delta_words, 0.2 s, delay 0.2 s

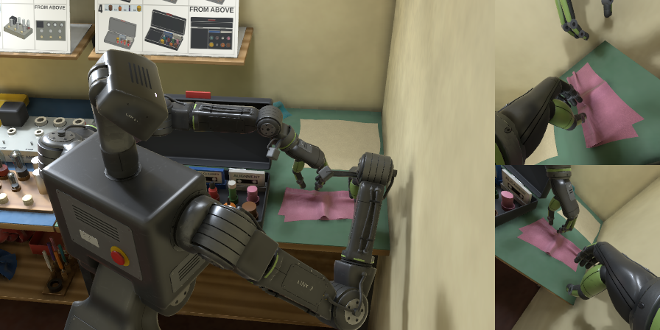R 227 1013 1082, 0 100 1, 4 -1 100, 49, tips 14 15 125, 21 79 125, 4 79 126, -12 80 122, -28 82 110. L 129 1079 1231, 3 100 -1, -99 3 13, 23, tips 15 -28 125, 21 -66 126, 4 -66 125, -13 -66 121, -28 -67 109. Base. Camera 1953, -2 63 77, 100 4 0

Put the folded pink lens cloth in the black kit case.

R right 0 open 1t500500500i500500500m500499500r500499500l500500500 L left 41 down 3 near 15 tipaway 0 open 20t500513500i500487500m500488500r500487500l500487500 B500500500
